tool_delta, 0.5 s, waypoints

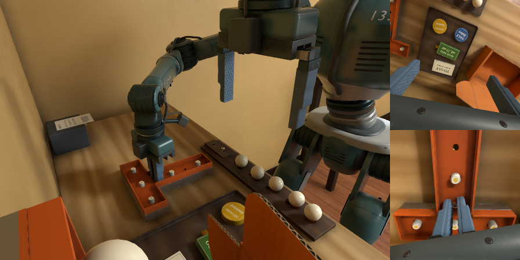R -114 413 529, 0 100 1, 69 0 -72, 9. L 81 144 336, 0 100 0, 63 0 -78, 110. Base. Camera 452, -2 48 88, 100 4 0

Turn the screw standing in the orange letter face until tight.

R500500501500500626491 B500500500
